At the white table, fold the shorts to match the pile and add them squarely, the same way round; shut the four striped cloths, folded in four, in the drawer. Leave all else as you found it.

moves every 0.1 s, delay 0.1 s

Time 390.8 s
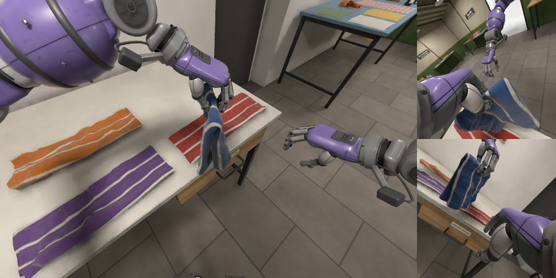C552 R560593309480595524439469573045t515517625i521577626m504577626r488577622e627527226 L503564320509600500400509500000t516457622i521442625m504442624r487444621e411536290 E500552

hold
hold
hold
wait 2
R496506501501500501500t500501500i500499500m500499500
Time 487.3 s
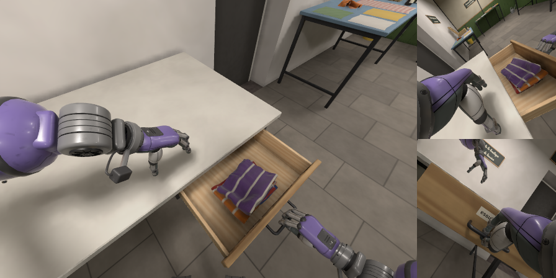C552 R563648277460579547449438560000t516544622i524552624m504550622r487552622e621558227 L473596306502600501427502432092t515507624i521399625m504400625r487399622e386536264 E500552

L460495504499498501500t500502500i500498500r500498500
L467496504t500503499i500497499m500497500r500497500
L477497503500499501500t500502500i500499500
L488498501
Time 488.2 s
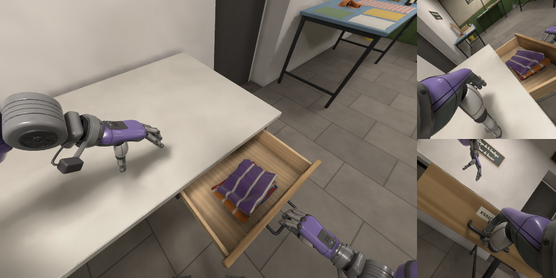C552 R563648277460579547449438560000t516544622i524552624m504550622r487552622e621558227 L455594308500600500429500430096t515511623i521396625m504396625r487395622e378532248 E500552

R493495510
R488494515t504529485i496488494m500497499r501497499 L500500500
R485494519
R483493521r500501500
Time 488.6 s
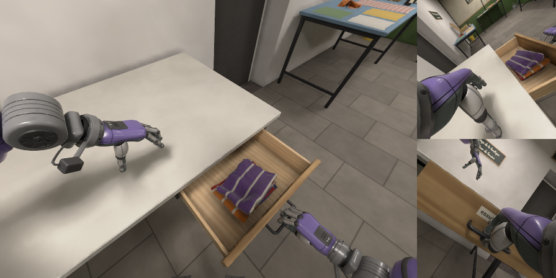C552 R561648279460579546449439560000t515542623i522548623m504548621r488548620e620559228 L455594308500600500429500430096t515511623i521396625m504396625r487395622e378532248 E500552

R483494521r500501500
R484494520t506532483
R484494520r500499500
R483494521r500498499
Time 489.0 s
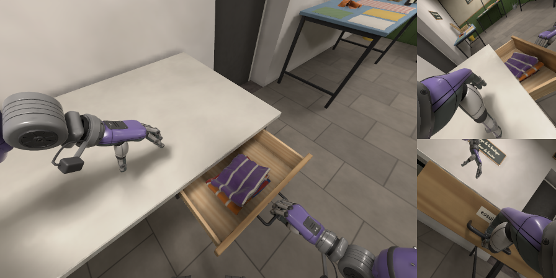C552 R556648286460579547449439560000t514541623i519549623m504548621r488548620e619562230 L455594308500600500429500430096t515511623i521396625m504396625r487395622e378532248 E500552

R483494521r500499500
R483493521r500501500
R484493520t506530483
R484494520i501490494
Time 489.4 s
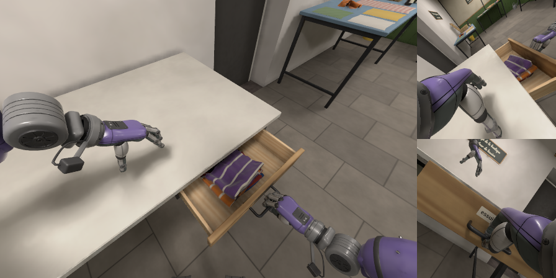C552 R551648292460579547449439560000t513541623i519549622m504548621r488547620e617565232 L455594308500600500429500430096t515511623i521396625m504396625r487395622e378532248 E500552

R484494521i501491495r500499500
R484494520t505529484i500492495m500499499
R483493520i498494496
R483493520r500501500
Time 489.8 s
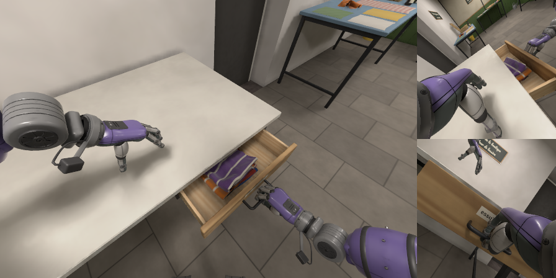C552 R545648298460579547449439560000t514541622i523547621m504548621r488548620e615568235 L455594308500600500429500430096t515511623i521396625m504396625r487395622e378532248 E500552

R483493521
R483493521t504528485i499494497
R483493520r500499500
R484493520
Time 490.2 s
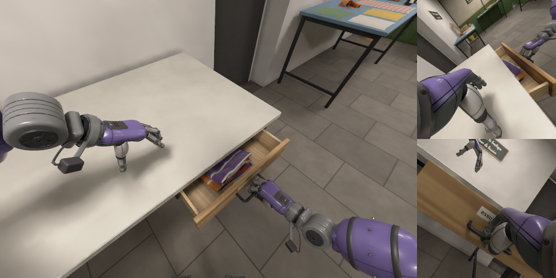C552 R540648305460579547449439560000t514541622i522548621m504548621r488548620e612572237 L455594308500600500429500430096t515511623i521396625m504396625r487395622e378532248 E500552

R486493517i499495497
R489493513t504527485r500501500
R492493510i498496498
hold
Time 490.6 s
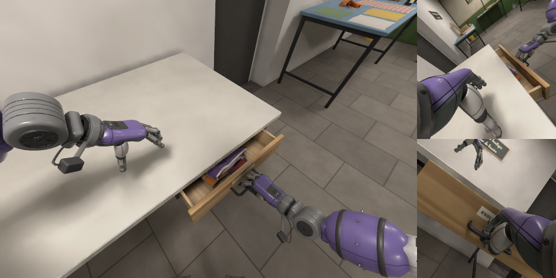C552 R536648309460579547449439560000t514541622i524547621m504548621r488547620e610574240 L455594308500600500429500430096t515511623i521396625m504396625r487395622e378532248 E500552

Rr500499500
Ri499496497
hold
Rt503526485r500501500
Ri499496498
hold
Rt503526486i499497498m501500500r500499500
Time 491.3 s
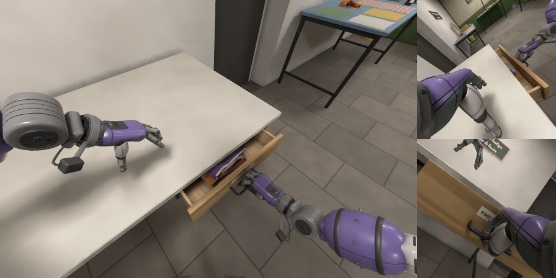C552 R535648310460579547449438560000t514541621i523547620m504548621r488548620e609575240 L455594308500600500429500430096t515511623i521396625m504396625r487395622e378532248 E500552

hold
hold
Ri499497499r500501500
Rm499500500r500502501
Rr500501500
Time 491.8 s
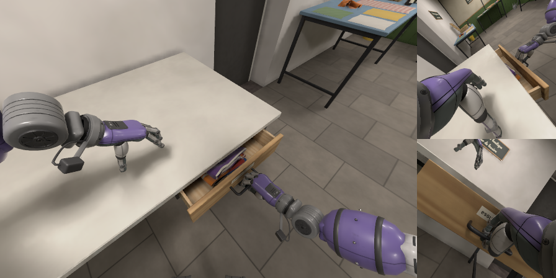C552 R535648310460579547449438560000t514541621i523548620m505548621r488548620e609575240 L455594308500600500429500430096t515511623i521396625m504396625r487395622e378532248 E500552

Rr500499500
Rt503525486
hold
Rr500501500
Rr500502501
Rr500501500
hold
Rr500499499
Rr500499499
Rr500498499
Rr500499500
hold
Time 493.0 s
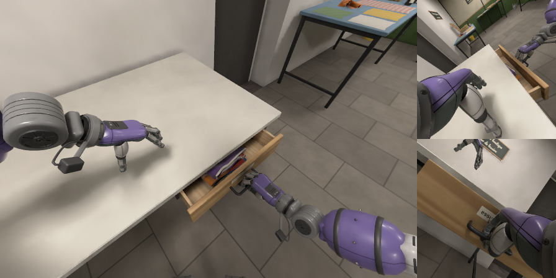C552 R535648310460579547449438560000t514541620i523547621m504548621r488547620e609575240 L455594308500600500429500430096t515511623i521396625m504396625r487395622e378532248 E500552

Ri499498498m501499500r500501501
hold
R495493507m500499500r500501501
R492493510r500501500
R489493513r500501500
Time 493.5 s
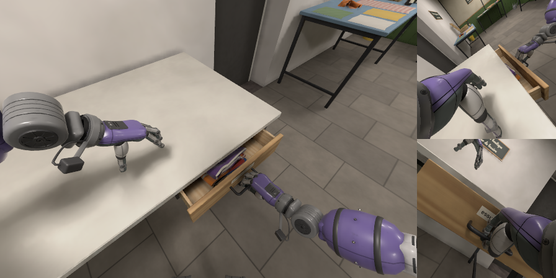C552 R535648310460579547449438560000t514540620i523548620m504548621r488548621e609575240 L455594308500600500429500430096t515511623i521396625m504396625r487395622e378532248 E500552

R487493516
R486493517r500499500
R485493518
R485494518t503525487
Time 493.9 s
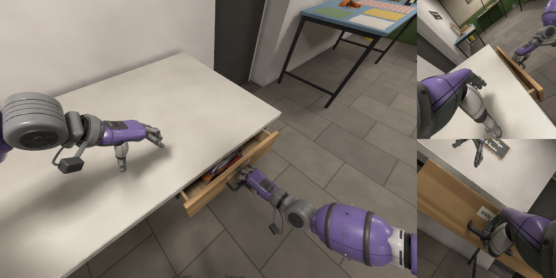C552 R531648315460579547449438560000t513541620i523548620m504548621r488548620e607577242 L455594308500600500429500430096t515511623i521396625m504396625r487395622e378532248 E500552

R485494518r500501500
R486494517r500502500
R486494517i500498499r500501500
R486494518r500498499
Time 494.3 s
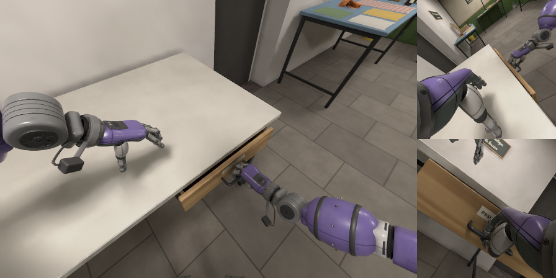C552 R527648320460579547449438560000t513541620i523548620m504548621r488549620e603580245 L455594308500600500429500430096t515511623i521396625m504396625r487395622e378532248 E500552

R485494518t503524487
R487494516
R490494513r500501500
R492493509r500501501
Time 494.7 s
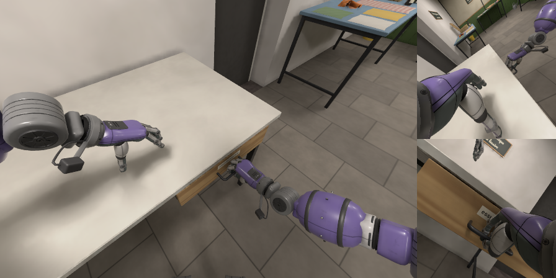C552 R523649325460579547449438560000t514541620i524548620m504548621r488547619e600582248 L455594308500600500429500430096t515511623i521396625m504396625r487395622e378532248 E500552

Rm500499500
Rm500499500r500499500
Rm500500499r500501500
Rm500500499
hold
Ri499498499m500500501r500499499
Rt503523488i499498500r500498499
R496494505t503518491i499501501m500501501r500499500
R497494504t500490503i500515506m499511504r500506502
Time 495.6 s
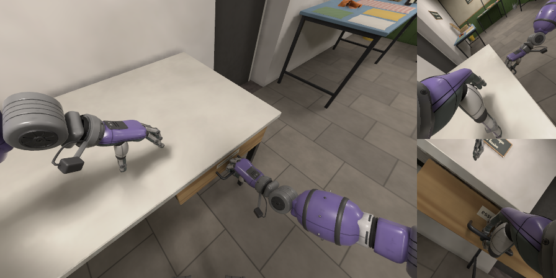C552 R522648325460579547449438560000t513541620i524548620m504549621r488547620e599582249 L455594308500600500429500430096t515511623i521396625m504396625r487395622e378532248 E500552

R498495503t500488504i501516506r500509501
R500497500t501488504i500513504m500510503r500509501
R502501498t502495502m500511502r500510501
R502502497t501500501i498503500m500511503
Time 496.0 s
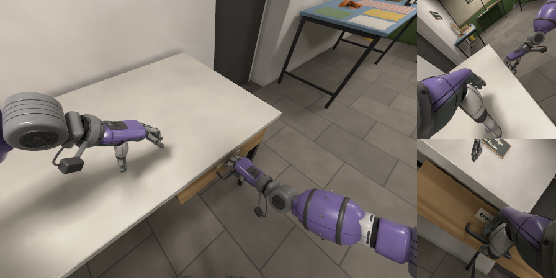C552 R523647326460578548450437560017t514527624i524563626m504555624r488557621e600582249 L455594308500600500429500430096t515511623i521396625m504396625r487395622e378532248 E500552

R501502497t500500499i498504499m501514502r500507500
R501502497t500502499i498501499m501512502r500503500
R501502497t500497500i499504500m501516502r500505500
R500501497t500498500i500502500
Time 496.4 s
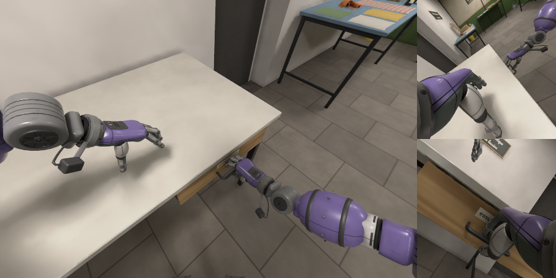C552 R524647325460578548450438560022t515527624i521566625m505563624r488565622e601582248 L455594308500600500429500430096t515511623i521396625m504396625r487395622e378532248 E500552

R501500497t500495500i500505500m500517501r500506500
R501500497t500499500i500502500m500513501r500502500
R501500496t500496500i500504500m500515501r500504500
R501499497
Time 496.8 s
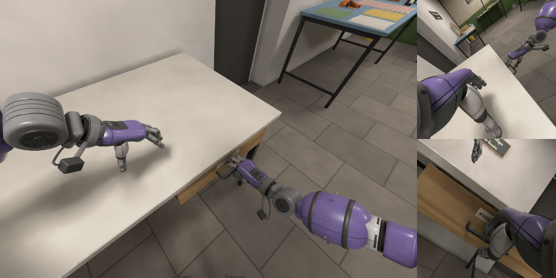C552 R525647324460578548449438560033t514523624i521570625m505573625r488570622e602581247 L455594308500600500429500430096t515511623i521396625m504396625r487395622e378532248 E500552

R501500498t501498500m499510501
Rm499507501
Rm499505501
Rm499504501
Rm499507501r500501500
R502498497t500506499i499496499m500501500
